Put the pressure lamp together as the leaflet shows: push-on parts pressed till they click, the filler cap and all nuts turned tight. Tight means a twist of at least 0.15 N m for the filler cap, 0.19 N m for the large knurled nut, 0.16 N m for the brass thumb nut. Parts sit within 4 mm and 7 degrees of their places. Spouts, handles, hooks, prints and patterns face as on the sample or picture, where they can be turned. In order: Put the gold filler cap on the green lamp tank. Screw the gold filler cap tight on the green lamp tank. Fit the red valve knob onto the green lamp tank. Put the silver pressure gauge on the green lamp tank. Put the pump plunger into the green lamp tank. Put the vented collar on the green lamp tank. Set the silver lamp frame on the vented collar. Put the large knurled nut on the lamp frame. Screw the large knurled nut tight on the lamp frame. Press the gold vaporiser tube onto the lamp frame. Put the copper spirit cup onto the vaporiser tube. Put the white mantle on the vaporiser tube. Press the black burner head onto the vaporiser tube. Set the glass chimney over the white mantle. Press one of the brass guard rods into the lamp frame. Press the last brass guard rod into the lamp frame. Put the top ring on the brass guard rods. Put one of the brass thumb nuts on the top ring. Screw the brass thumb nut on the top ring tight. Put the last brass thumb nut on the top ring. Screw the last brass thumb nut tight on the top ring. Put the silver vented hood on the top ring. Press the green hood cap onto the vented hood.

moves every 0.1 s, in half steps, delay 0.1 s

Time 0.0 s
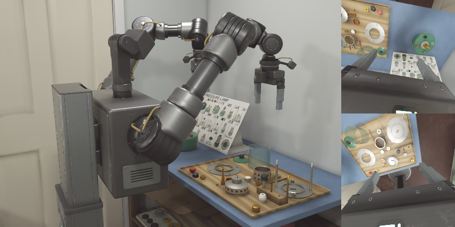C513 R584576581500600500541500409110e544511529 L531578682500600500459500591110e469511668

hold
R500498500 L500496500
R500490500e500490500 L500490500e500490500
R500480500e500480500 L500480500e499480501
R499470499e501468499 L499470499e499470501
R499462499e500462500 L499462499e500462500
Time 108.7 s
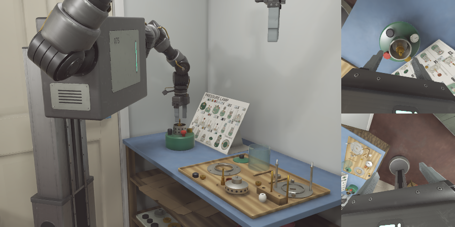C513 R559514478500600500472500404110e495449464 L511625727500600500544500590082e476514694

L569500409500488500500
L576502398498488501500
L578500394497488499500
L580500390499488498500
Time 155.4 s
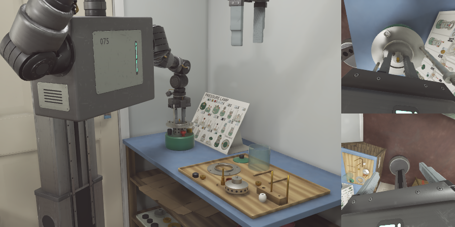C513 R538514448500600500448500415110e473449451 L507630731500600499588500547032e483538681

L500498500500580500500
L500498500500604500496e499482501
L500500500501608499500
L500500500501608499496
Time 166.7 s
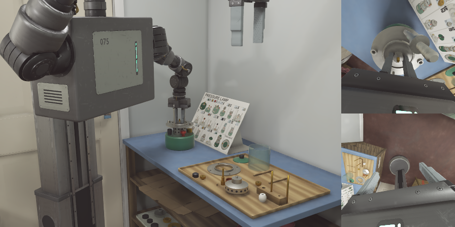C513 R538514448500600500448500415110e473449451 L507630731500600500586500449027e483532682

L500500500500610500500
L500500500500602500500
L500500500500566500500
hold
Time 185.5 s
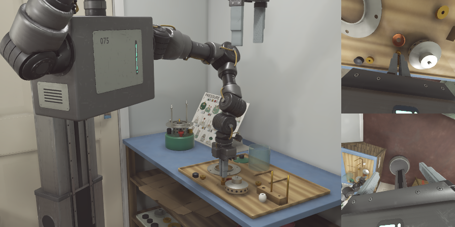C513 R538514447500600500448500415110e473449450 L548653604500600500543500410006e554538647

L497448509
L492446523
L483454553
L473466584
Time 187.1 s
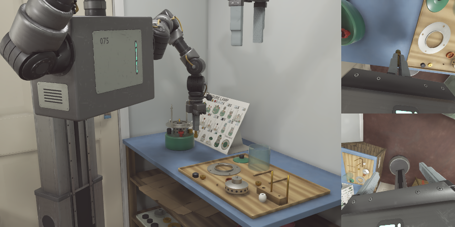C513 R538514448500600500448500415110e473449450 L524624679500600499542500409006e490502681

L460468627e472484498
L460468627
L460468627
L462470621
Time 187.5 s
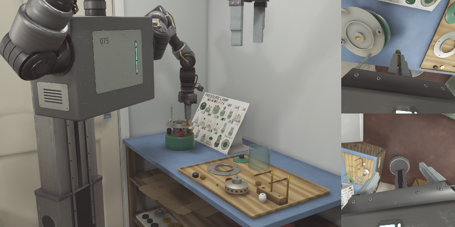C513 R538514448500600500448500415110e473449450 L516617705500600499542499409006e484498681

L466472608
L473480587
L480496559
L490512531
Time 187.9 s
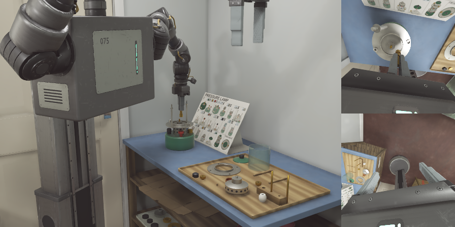C513 R538514448500600500448500415110e473449450 L509611727500600499542500409006e486501681

L496512513
hold
hold
hold
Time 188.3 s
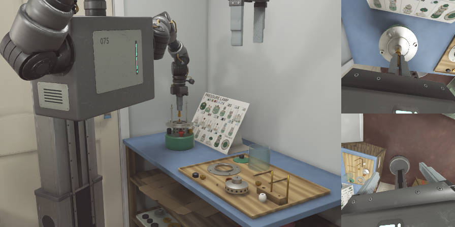C513 R538514448500600500448500415110e473449450 L508613732500600500542500409006e488505682

hold
L499508499
L499518499
L500522500
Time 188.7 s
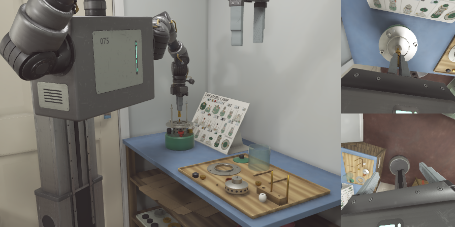C513 R538514447500600500448500415110e473449450 L507614731500600500543500409006e488505682

L500522500
L500522500
L499524499
L500524500
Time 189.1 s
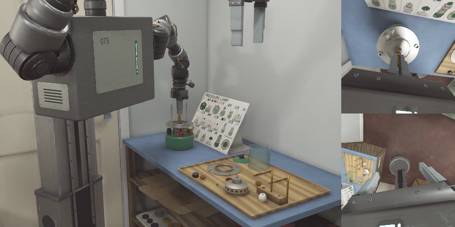C513 R538514448500600500448500415110e473449450 L508619732500600500543500409006e488509682

L500532500
hold
hold
hold
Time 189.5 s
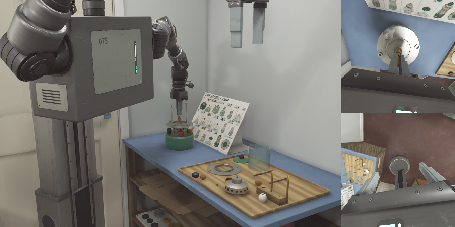C513 R537514446500600501448501415110e473449450 L507619731500600501543501410006e489511682

L503532500
hold
L501524501
L501512501
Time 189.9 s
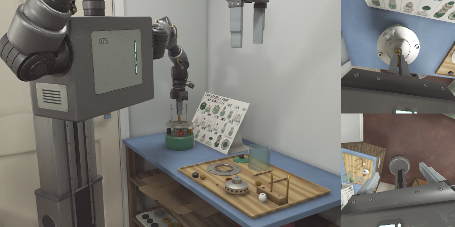C513 R538514446500600501448501415110e473449450 L507619731500600500543500410006e489511682

L501504501
L501500501
L501498501
hold
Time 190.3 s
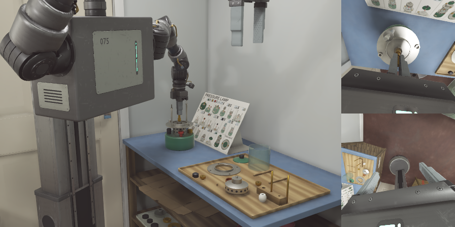C513 R538514448500600500448500415110e473449451 L507619731500600500543500410006e488509682

hold
L500498500500500500513
hold
hold
hold
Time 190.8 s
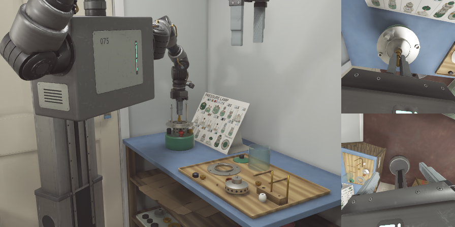C513 R538514448500600500448500415110e473449451 L507619731500600500543500410018e488509682

L500490500
L500474500
L499454499
L499440499
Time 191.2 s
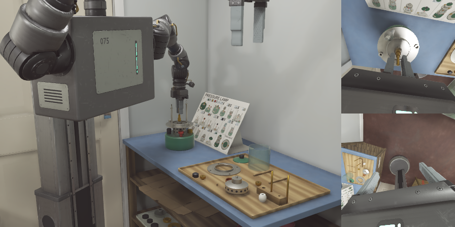C513 R538514448500600500448500415110e473449451 L508617732500600500543500409019e488507682

L498438496500498500500
L503448489499496499500
L509468476499494499528e483472495
L519498457500494500500
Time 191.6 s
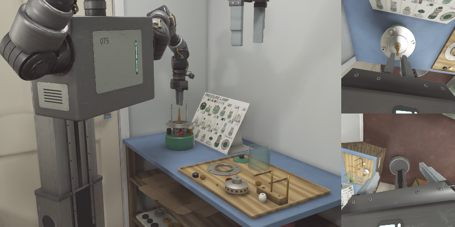C513 R538514447500600500448500415110e473449451 L508605731500600500544500410019e486497681

L528522433499492501500
L536536410499488501500
L540542394500486500500
L544544387500486500500
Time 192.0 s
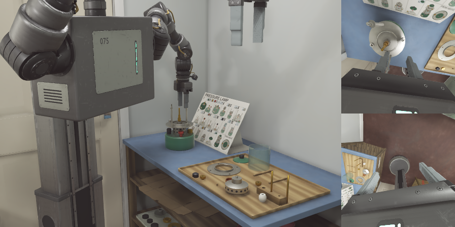C513 R538514448500600500448500415110e473449451 L513608718500600500549500413047e484495680

L545544386499486499500
L545546386500484500500
L544546387500484500500e524536506
L545548386500486500500e536544506
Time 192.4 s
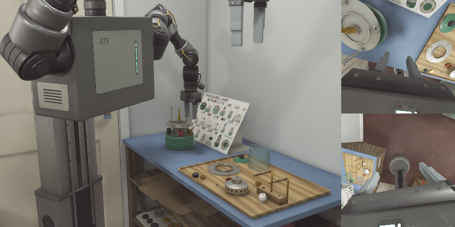C513 R538514447500600500448500415110e473449451 L522617695500600500558500419047e485498681

L545546386499486499500
L546546384499484499500
L545544386500484500500
L544546387499486501500
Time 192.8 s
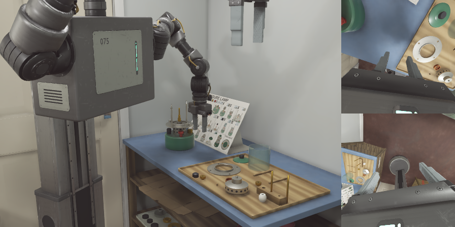C513 R538514448500600500448500415110e473449451 L531626672500600500567500425047e495507681

L545546386499486501500
L545546386500484500500
L546544387500484500500
L544544387500486500500
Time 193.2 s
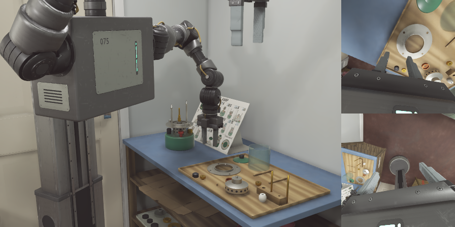C513 R538514448500600500448500415110e473449451 L540636648500600500574500433047e516517677

L544544387500486500500
L544546384500484500500
L541542393500486500500
L536538404500488500500
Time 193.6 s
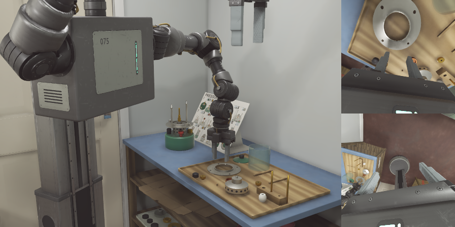C513 R538514448500600500448500415110e473449451 L551646622500600500582500442047e544530659

L528534430499490499500
L514532459499494499500
L505524483500496500500
L501512496
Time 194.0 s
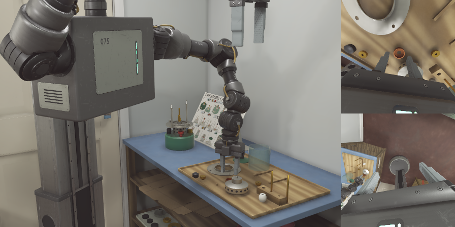C513 R538514447500600500448500415110e473449451 L555653610500600500585500447047e552535650

hold
hold
hold
L500512500
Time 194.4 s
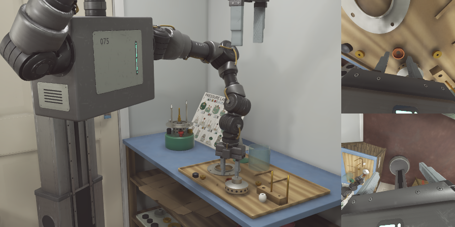C513 R538514448500600500448500415110e473449451 L556654609500600500585500448047e553536649

L501522501
L501526501
L501524501
L500518500
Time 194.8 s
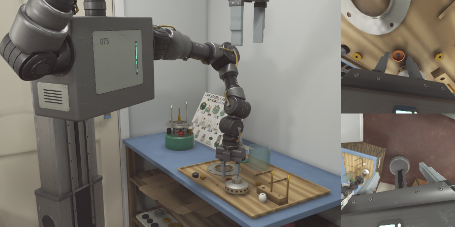C513 R538514447500600500448500415110e473449451 L556658609500600500585500448047e553538648

L500508500
L500502500
hold
hold
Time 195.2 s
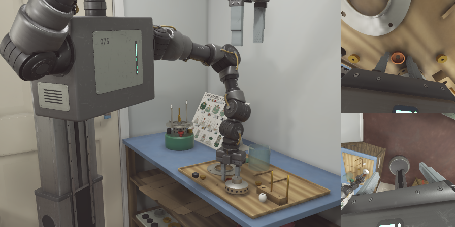C513 R538514447500600500448500415110e473449451 L556661610500600500585500448047e554540646

L500500500500500500497
hold
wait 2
L500498500500500500497
hold
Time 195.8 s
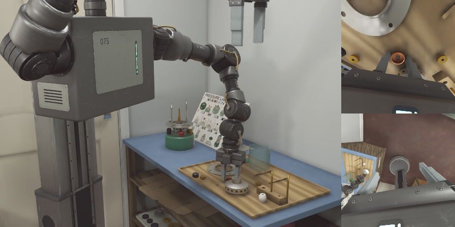C513 R538514447500600500448500415110e473449451 L556661610500600500585500448044e554540646

L500500500500500500497
hold
L499500499500500500497
hold
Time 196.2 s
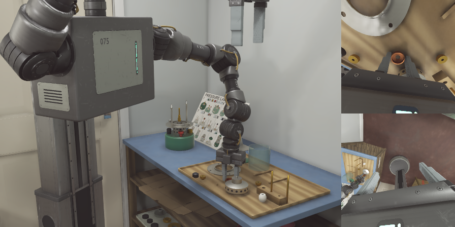C513 R538514448500600500448500415110e473449451 L556661610500600500585500448038e554540646

L500498500500500500497
hold
L500500500
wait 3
L500480500
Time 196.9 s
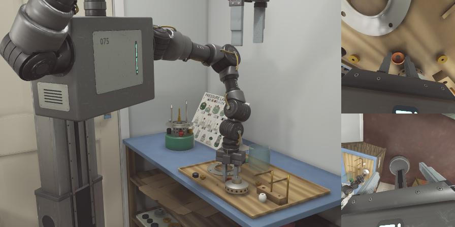C513 R538514448500600500448500415110e473449451 L556661610500600500585500448034e554540646

L497462503
L493450519
L484452540
L471454572
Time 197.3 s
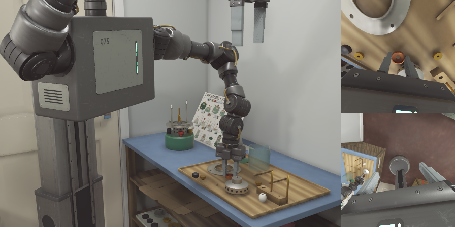C513 R538514447500600500448500415110e473449451 L556654611500600500585500448034e552536650

L460454597
L454452613
L451452616
L452450617e383440571
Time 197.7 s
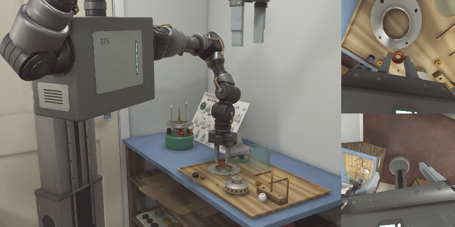C513 R538514448500600500448500415110e473449451 L549645629500600500585500448034e536526666

L452450617e377442560
L452450617
L452450620
L452450620
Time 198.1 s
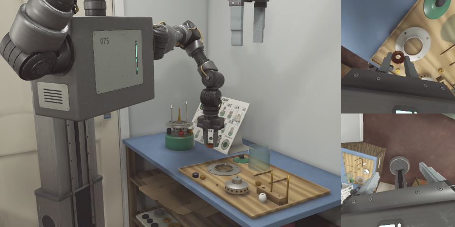C513 R538514448500600500448500415110e473449451 L539634653500600499585500448034e512514678

L451450619
L452450620e420452506
L454452619e429460502
L454450619
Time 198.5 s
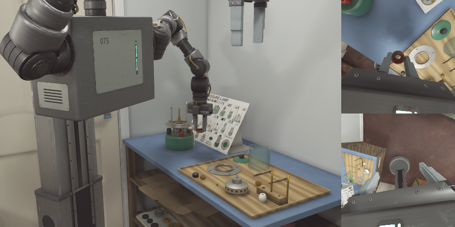C513 R538514448500600500448500415110e473449451 L529624678500600500585500448034e494503681

L451450619
L452450617
L454450619
L454450619
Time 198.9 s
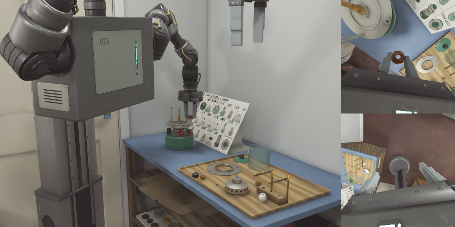C513 R538514448500600500448500415110e473449451 L519614702500600499585500448034e485496680

L454454613500502500500
L462464596
L469476576
L481498549
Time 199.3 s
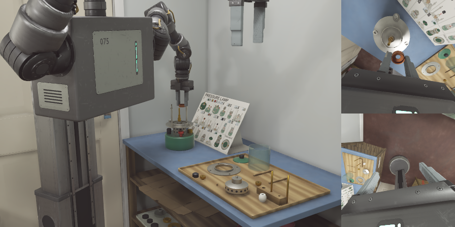C513 R538514448500600500448500415110e473449451 L510605725500600499585499447034e485495680

L491516524
L497518509
L499508501
hold
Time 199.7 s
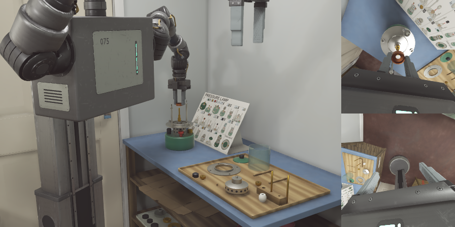C513 R538514448500600500448500415110e473449451 L507606732500600499585500447034e487499681

hold
hold
L499510499
L499520499
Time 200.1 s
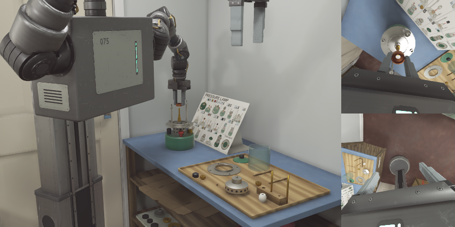C513 R538514447500600500448500415110e473449451 L507606731500600499585500447034e487499681

L499528499
L500528500
L500536500
L500542500
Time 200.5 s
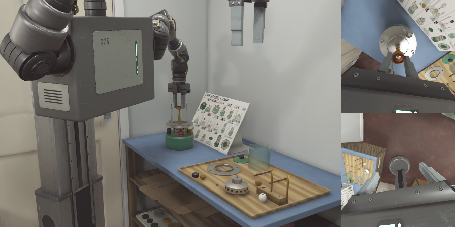C513 R538514448500600500448500415110e473449451 L507611731500600499585500447034e487503682

L499544499
L499540499
L500532500
L500524500
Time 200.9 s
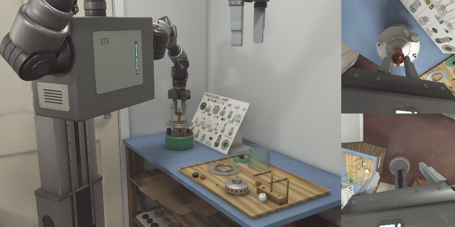C513 R538514448500600500448500415110e473449451 L507620731500600499585500447034e488510682

hold
hold
L500502500
hold
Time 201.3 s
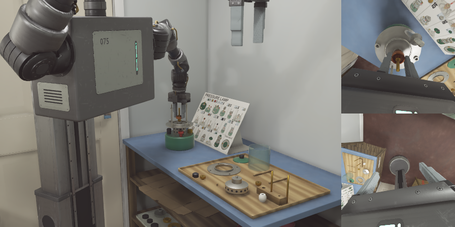C513 R538514447500600500448500415110e473449451 L507623731500600499585500447034e489513683

hold
L500502500501500499510
hold
L500502500500500500500
hold
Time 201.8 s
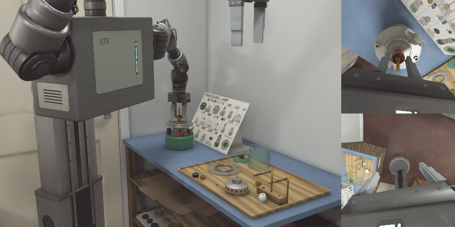C513 R538514447500600500448500415110e473449451 L507623731500600500585500447044e488513683

L500490500
L500470500
L499450499
L499436499
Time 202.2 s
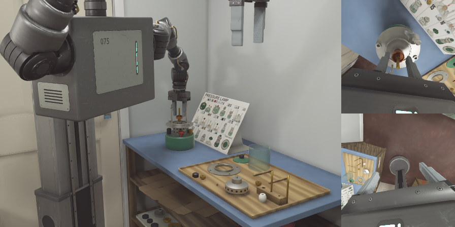C513 R538514448500600500448500415110e473449451 L507620731500600500585500447044e488511683

L499432499
L500432497
L508450483500502500500e486456492
L516476463500504500500
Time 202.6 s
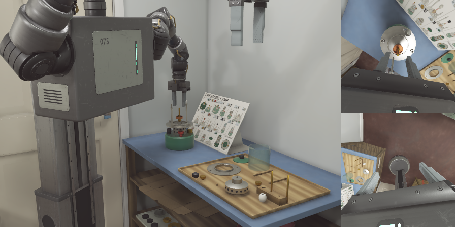C513 R538514448500600500448500415110e473449451 L508605730500600500585500447044e486497681

L527504437499504499493
L537520411499506499500
L547528393500508500500
L551530383500508500500
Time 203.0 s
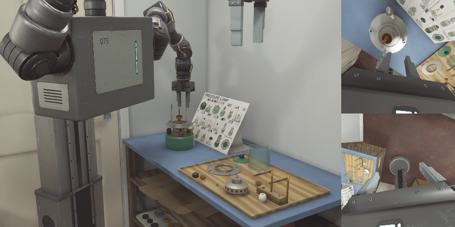C513 R538514448500600500448500415110e473449451 L514607717500600500583500444037e484494680

L553530377500508500500
L555530375500508500500
L553532377499508501500e533520503
L552532378497508500500
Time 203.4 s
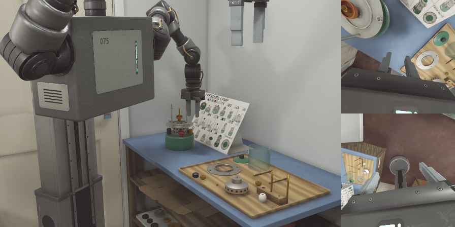C513 R538514447500600500448500415110e473449451 L524613692500600501579500439037e487493679

L551532380499508499500
L552530378500508500500
L553530377500508500500
L553532377500508500500
